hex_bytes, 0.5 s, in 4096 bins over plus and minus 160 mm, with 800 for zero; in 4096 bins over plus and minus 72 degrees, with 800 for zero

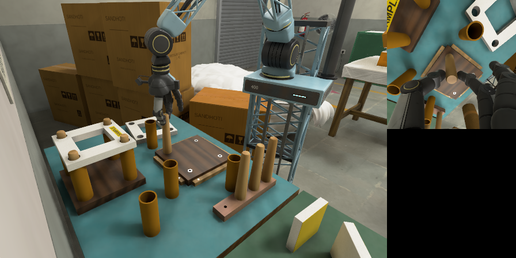R -109 373 803, 2 100 6, 29 -6 95, 24, tips 0 -25 176, 30 94 176, 0 22 179, -30 94 176. Base. Camera 1453, 0 47 88, 100 0 0

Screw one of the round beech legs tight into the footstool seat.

8058058027F5843375BDF80079E8038008B37A780087B8018008B37A7800800800
